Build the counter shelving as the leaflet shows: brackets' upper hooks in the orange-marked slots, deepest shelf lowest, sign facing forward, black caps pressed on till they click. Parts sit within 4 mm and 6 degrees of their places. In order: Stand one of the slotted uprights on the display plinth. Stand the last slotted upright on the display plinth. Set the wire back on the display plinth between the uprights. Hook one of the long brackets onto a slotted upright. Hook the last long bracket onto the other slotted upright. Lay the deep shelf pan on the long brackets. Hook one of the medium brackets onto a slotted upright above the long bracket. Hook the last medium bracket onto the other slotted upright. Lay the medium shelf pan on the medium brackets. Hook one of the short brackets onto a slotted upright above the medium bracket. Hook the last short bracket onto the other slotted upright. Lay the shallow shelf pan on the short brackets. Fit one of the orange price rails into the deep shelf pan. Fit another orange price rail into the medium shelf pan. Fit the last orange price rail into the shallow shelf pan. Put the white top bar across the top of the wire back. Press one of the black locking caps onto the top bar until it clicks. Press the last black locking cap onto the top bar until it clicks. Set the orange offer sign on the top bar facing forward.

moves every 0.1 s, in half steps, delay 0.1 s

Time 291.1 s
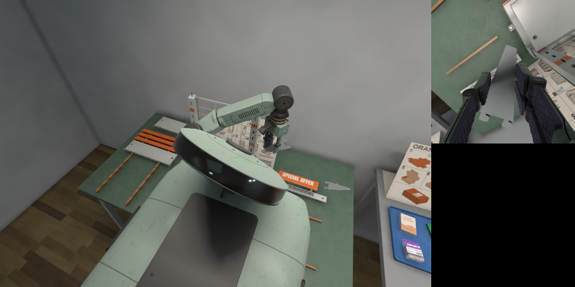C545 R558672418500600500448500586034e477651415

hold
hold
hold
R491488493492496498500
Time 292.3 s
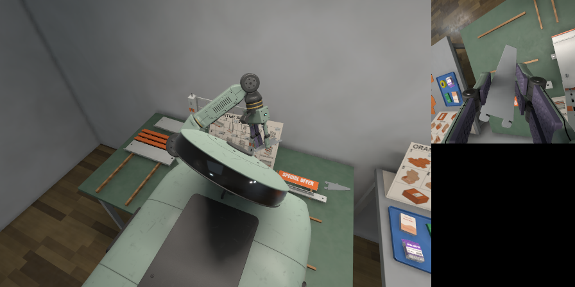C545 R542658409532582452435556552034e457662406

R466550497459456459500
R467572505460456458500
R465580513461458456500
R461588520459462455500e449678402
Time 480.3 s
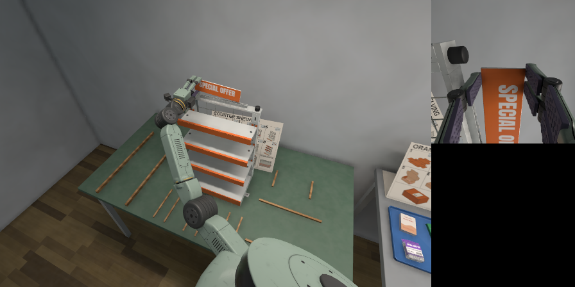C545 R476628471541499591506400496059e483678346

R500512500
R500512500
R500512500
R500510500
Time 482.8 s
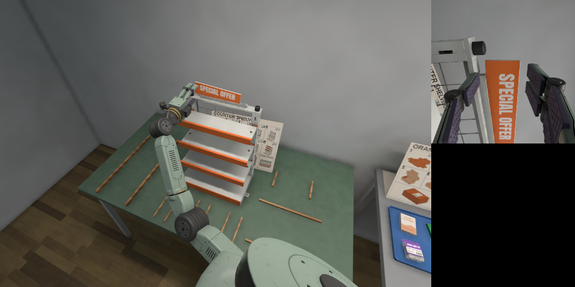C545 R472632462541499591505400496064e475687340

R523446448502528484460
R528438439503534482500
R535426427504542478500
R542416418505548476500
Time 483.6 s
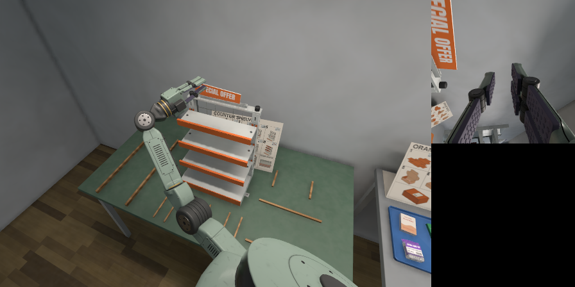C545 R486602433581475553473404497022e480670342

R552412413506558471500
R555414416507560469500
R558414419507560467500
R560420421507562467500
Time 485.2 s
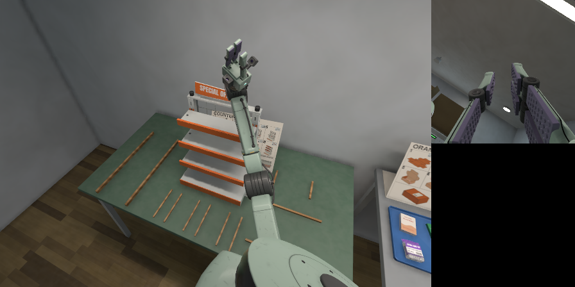C545 R512561398484421440437461567022e541665366

R474536547504544443500
R489550555501546444500
R501564563499548444500
R513574566499548446500
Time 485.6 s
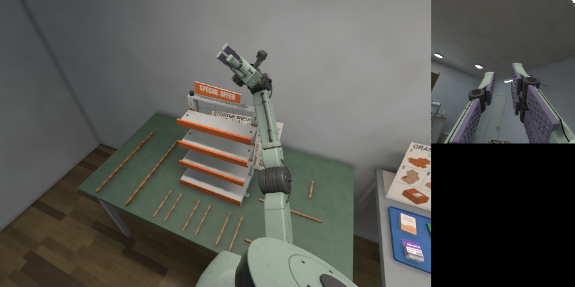C545 R508570409438438452451483585022e554658363

R522586571496550447500
R530592571496550447500
R538600573496550449500
R543600570497548451500
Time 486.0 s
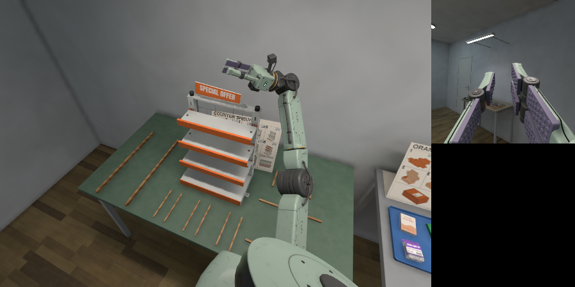C545 R513588423407468481480499598022e571659360

R544598571496544455500
R547600569495544457500
R546598565497542460500e561502469
R547592561496540463500e555498468
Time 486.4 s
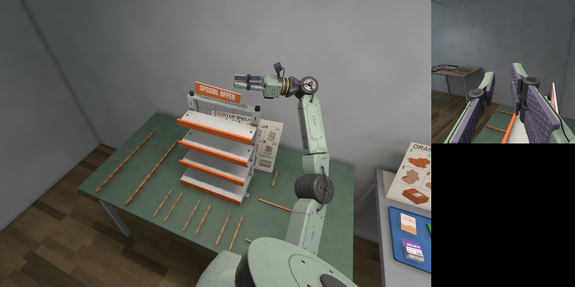C545 R522609438401499513513503599022e584661354

R540574551496534470500
R532560540498526477500
R526548532499520481500
R523542527498518485500
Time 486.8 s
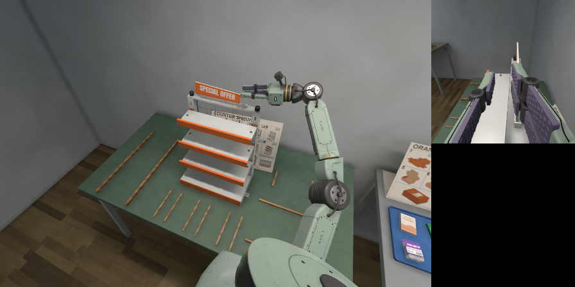C545 R530624448408518534535500594022e591660350

R515524515498512491500
hold
R500500500
hold
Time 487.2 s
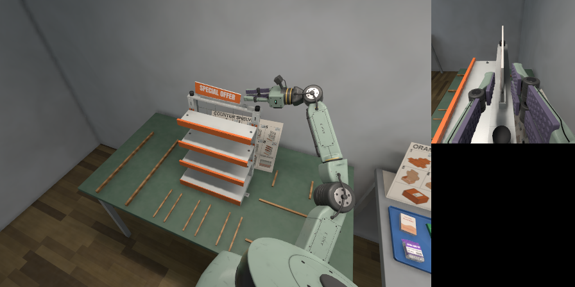C545 R533629451412523540541499591022e593660348

hold
hold
R481504507
R467508514
R458512517500498500500
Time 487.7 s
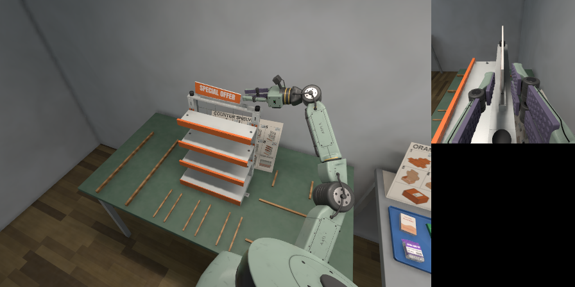C545 R529629452411523540541499591022e591661350

R465510515
R470508512
R478506511
hold
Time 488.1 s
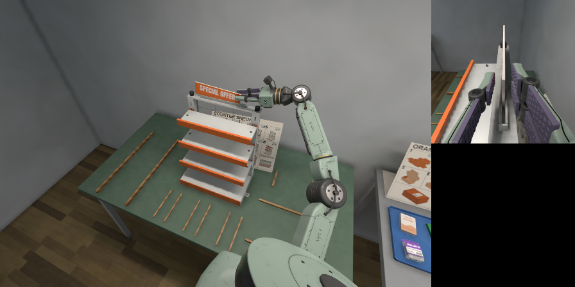C545 R523631455411523539540499591022e587661352

hold
R502500501
R500500500500500500477
hold
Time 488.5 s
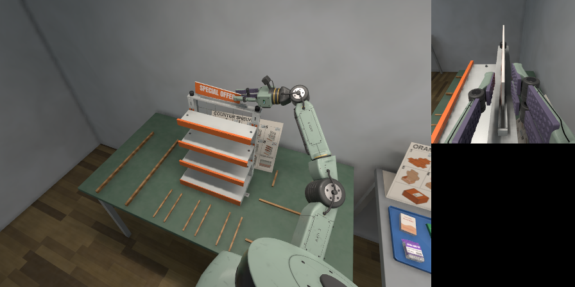C545 R522631455411523540540499591022e587661353

hold
hold
hold
hold
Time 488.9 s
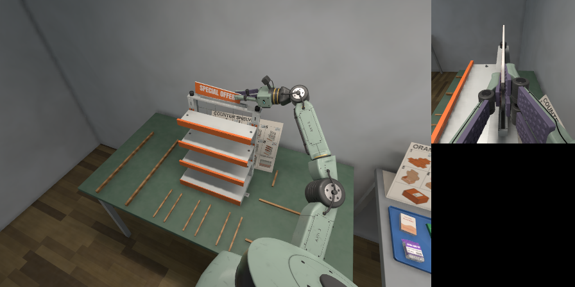C545 R522631455411523540540499591003e587661353

hold
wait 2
R502496501
R511496497
R526496491
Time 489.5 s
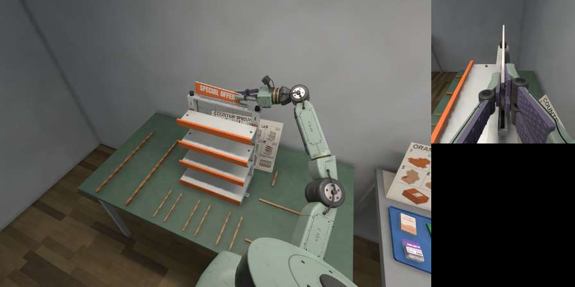C545 R523631455411524539540499591003e587661352

R533500484
R533500486500500500500
R524500490
R512500495499500498500
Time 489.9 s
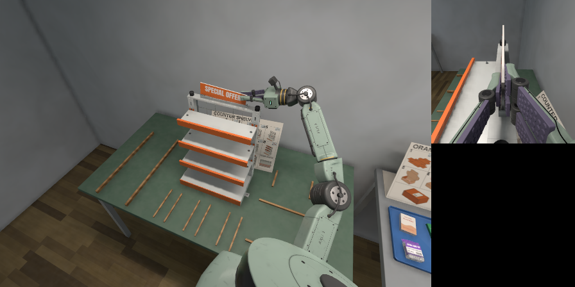C545 R529631452411524540541499591003e591662350

R504502499499500496500
R500502500498500493500
R498502501496500493500
R496502501496500493500
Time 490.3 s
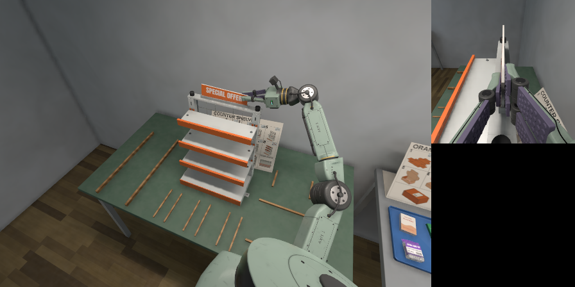C545 R529631452412528539540499591003e589659350

R495502503497500495500
R497502503
R499500504501500498500
hold
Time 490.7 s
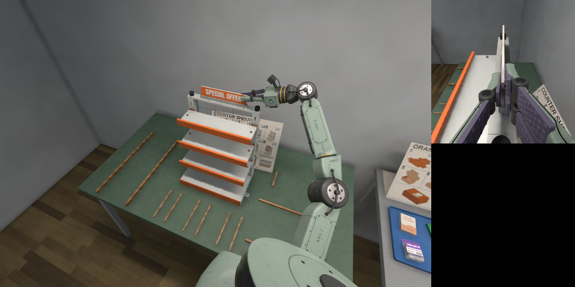C545 R529631452413531539540499592003e587658351

R499500502
hold
hold
R499502502500500500539
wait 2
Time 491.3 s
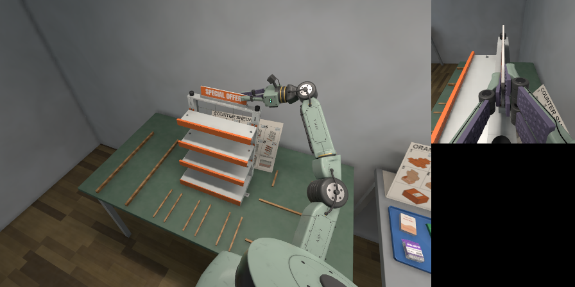C545 R529632453413531539540499592006e587658351

hold
hold
hold
hold
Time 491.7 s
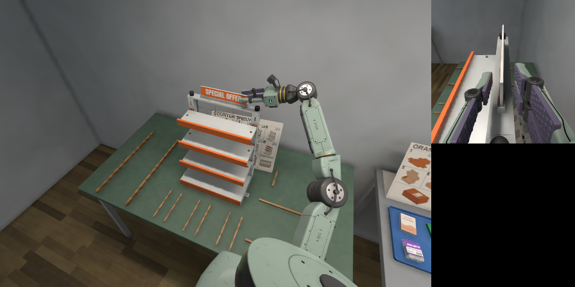C545 R529632453413531539540499592038e587658351

hold
R509496496
R526490489
R540486482
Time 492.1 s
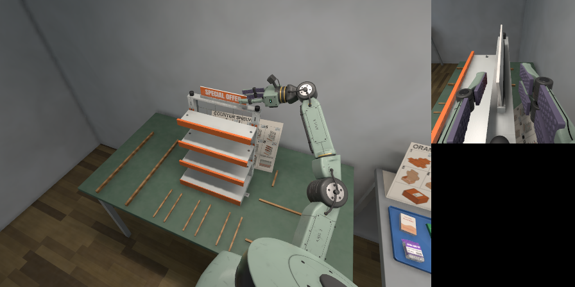C545 R530631452413531539540499592045e588658350

R545484480
R546478476
R544468469
R538454461
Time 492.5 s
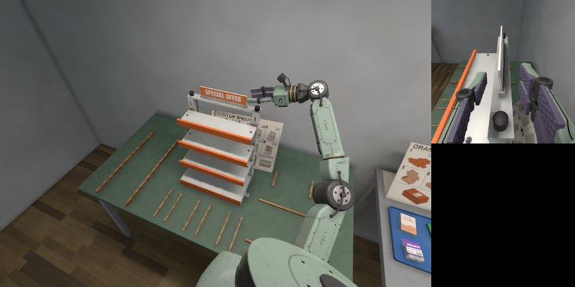C545 R539627448413531539540499591045e592656347

R529436450
R522426444
R518428443
R515440452
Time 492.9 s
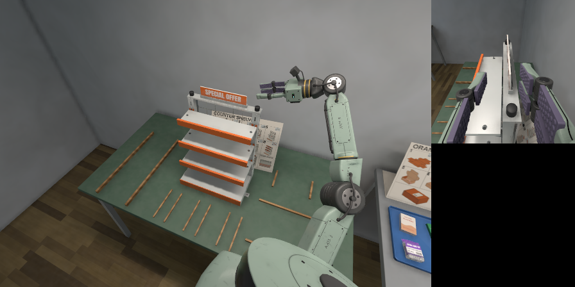C545 R545614437413531539541499591045e594649341

R512456466
R507474481
R502490492
hold
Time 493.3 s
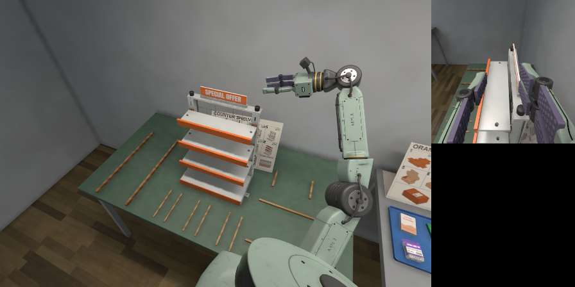C545 R548606431413531539541499591045e594645338

R500500500
hold
hold
hold
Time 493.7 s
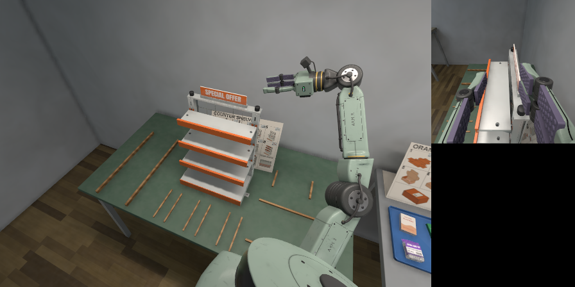C545 R548605431413531539540499592045e594645338

hold
hold
hold
hold
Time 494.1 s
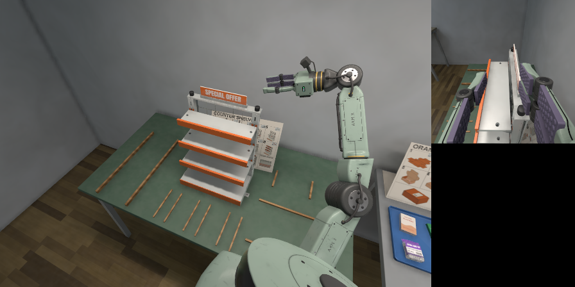C545 R548605431413531539540499592045e594645338

done
